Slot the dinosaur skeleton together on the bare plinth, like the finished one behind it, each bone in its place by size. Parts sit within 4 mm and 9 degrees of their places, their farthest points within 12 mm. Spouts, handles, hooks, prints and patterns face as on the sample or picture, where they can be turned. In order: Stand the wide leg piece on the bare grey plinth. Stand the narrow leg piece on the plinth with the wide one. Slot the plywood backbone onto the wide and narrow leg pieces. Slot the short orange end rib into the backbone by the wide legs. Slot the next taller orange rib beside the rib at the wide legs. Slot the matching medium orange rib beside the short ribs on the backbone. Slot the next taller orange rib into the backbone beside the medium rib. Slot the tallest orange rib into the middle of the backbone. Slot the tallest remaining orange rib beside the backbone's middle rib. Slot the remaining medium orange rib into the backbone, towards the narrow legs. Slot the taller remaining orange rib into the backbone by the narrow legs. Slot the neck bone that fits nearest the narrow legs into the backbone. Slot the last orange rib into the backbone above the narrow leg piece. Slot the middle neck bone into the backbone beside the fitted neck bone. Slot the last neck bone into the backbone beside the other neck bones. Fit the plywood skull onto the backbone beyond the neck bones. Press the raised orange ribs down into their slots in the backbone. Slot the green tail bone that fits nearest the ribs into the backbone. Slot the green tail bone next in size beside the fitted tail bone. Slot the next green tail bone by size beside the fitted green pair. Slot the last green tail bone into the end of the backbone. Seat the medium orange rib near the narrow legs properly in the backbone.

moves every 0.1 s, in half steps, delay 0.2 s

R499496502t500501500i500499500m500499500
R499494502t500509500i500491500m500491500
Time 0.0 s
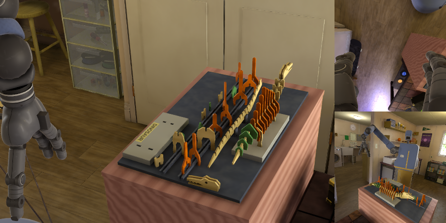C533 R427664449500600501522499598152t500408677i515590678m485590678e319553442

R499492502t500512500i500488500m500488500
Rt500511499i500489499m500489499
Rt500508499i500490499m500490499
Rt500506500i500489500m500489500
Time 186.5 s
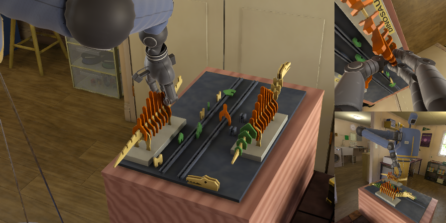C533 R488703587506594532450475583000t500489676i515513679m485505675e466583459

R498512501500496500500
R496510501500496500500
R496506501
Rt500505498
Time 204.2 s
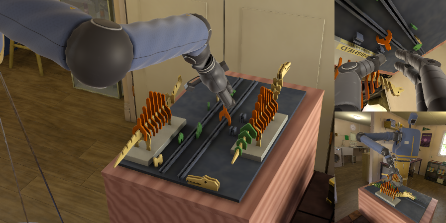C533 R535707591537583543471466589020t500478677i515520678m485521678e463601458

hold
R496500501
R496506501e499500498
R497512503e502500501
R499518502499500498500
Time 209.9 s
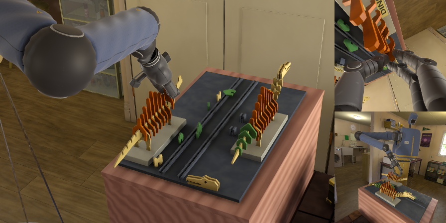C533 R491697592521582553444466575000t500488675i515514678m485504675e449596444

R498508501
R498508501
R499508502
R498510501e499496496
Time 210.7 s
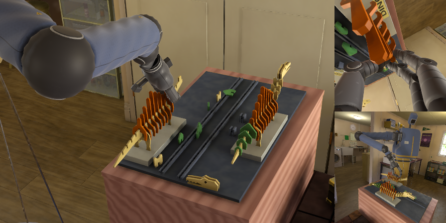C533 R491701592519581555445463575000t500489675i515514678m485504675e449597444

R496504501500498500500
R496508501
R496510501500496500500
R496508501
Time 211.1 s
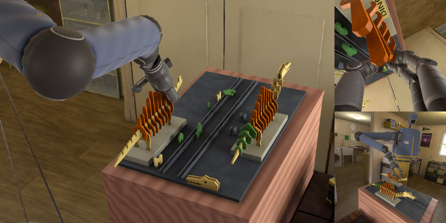C533 R491701592519581555444463574000t500489675i515514678m485504675e449597444

hold
hold
R497500503t500502499i500492497
R497498503t500501500i500497499
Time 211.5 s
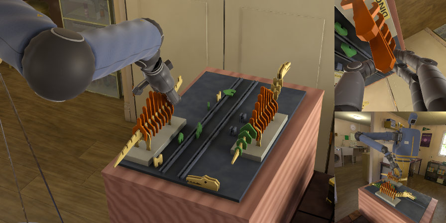C533 R491702592518581555443463573000t500489675i515514677m485504675e449598444

Rt500499500i500501500m500501500
Rt500498500i500502500m500503500
Rt500497500i500503500m500504500
R496496501
R496490501t500498500i500502500
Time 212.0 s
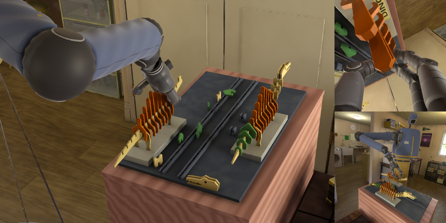C533 R491702592518581555443463573002t500487675i515516678m485506675e449598444

R498480501500498500500t500495500i500503500m500506501
R496464495498494501500t500486501i500511500m500517502
R495450489498488499500t500485501i500511500m500519502
R495436476499480498500i500509500m500515501
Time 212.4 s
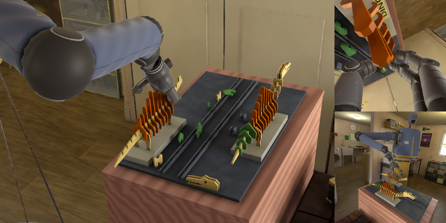C533 R491700591517581555442463573011t500482675i515519678m485511676e448596443

R492432465499472498500m500508501
R491438453497460497500t500498500
R491452444496452495500m500502500e466468474
R491470438498448494500m500501500
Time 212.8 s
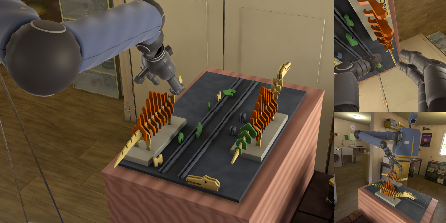C533 R489687585509582557429465562038t500469676i515530678m485529678e441590437

R490484436498446494500
R490494436498444494500
R491498438498444494500
R488506437498446494500
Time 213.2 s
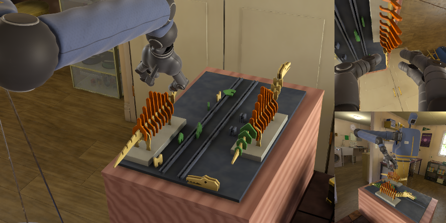C533 R487681571491582556409470530039t500468676i515530678m485530678e436586433

R488516437500446494500
R487530439500446494500
R488548441500448494500e528496517
R490568449501454496500e533506522
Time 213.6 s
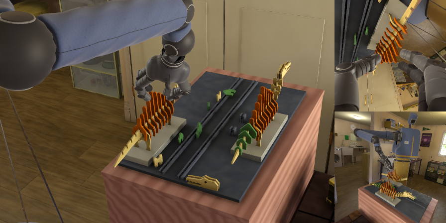C533 R485684556474583550404475490039t500468676i515530678m485530678e437586434

R492578458499462496500e534512526
R493584469499474496500
R495580483499482498500
R495568491
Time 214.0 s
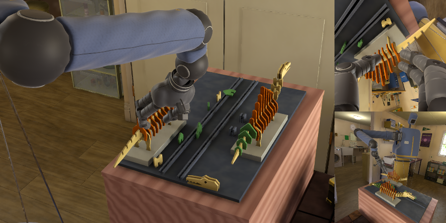C533 R484700545462583541411479460039t500468676i515530678m485530678e443588439

R497554497
R496534501
R497518503
R498506501499500498500
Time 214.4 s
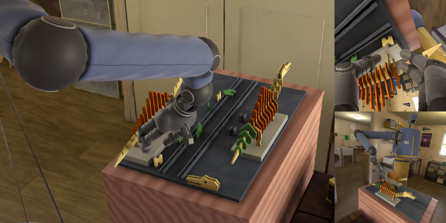C533 R483714543459583538413478455039t500468676i515530678m485530678e447592442

R498500501
hold
hold
R499500502
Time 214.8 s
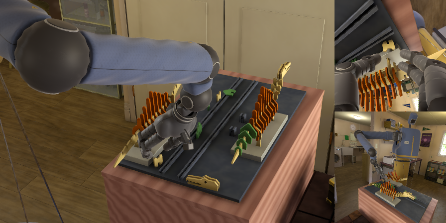C533 R483716543460583538413479455039t500468676i515530678m485530678e447593442

R499504502
R497510503
R497516503
R499518502
R498516501
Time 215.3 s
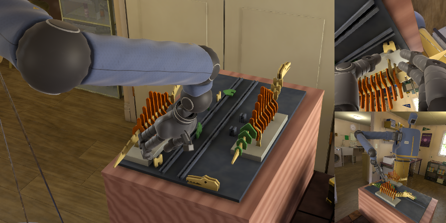C533 R483718543460583538413479455039t500468676i515530678m485530678e448594443

R498512501
R498506501
hold
hold
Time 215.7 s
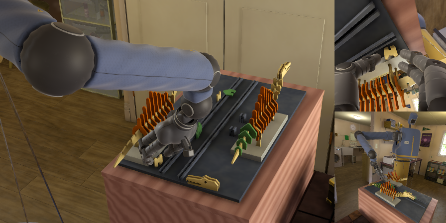C533 R483722543460583538413479455039t500468676i515530678m485530678e449595443

Rt500504500i500496500m500496500
Rt500512500i500489500m500488500
Ri500489500
Rt500502500i500498500m500498500
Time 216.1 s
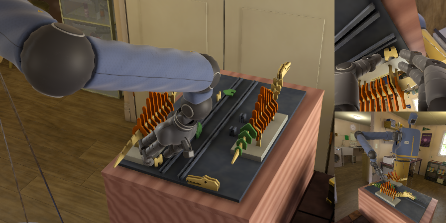C533 R483722543460583538413479455030t500473676i515526678m485526678e449595443

Rt500503499i500497499m500499499
Rt500506497i500494497m500497498
Rt500507497
Rt500508498i500492498m500495499
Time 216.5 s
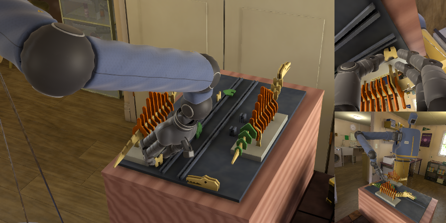C533 R483722543460583538413479455022t500477676i515523678m485520677e449595443

hold
Rt500506499i500491498
Rt500506498i500489497m500498500
hold
R497490503
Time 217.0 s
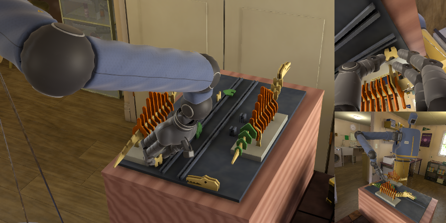C533 R483722543460583538413479455018t500479676i515524678m485515676e449595443

R497480503
R499462504500498500500e499486498
R498446509500492500500e505478503
R502426520500482500500e519472515
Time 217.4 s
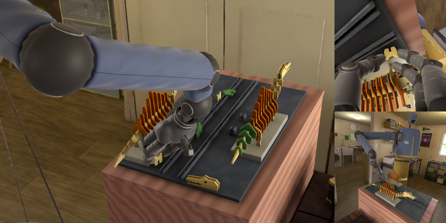C533 R483720544460583538413479455017t500479676i515524678m485514676e448593443

R505414532498474501500
R507408548498462501500
R509408560498450501500
R511418568498442501500
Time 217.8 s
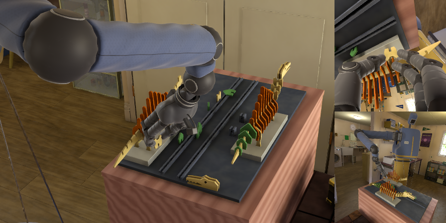C533 R484704548455584532421479443017t500479676i515524678m485514676e455587448

R511436568499440502500e601452615
R508454566497442503500e597448624
R508470564496444501500e587444633
R505486563498446501500e576436639
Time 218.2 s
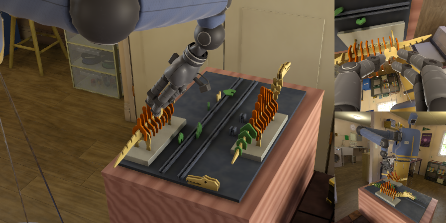C533 R487688561446584510451479415017t500479676i515524678m485514676e475576472

R508492564498446499500e569442641
R508494564498444499500e559448643
R506500565498444501500e549450650
R508498564499442498500e537456647
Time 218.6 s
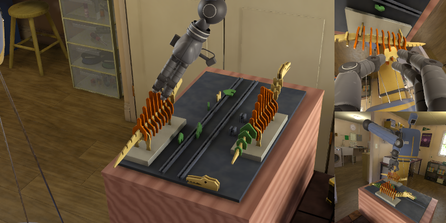C533 R489685574447584487490478403017t500479676i515524678m485514676e490563502

R506494565499442498500e527462640
R506496567499442498500e519464642
R506498565499442498500e511470634
R505500561499446498500e501462629
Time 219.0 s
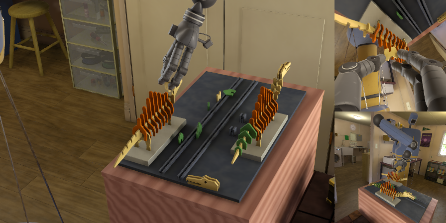C533 R491685588458584465532478408017t500479676i515524678m485514676e496554534

R502508551499456498500e492454619
R501518539499466498500e487458608
R501530527501476498500e491482577
R500534515501486498500e498506544
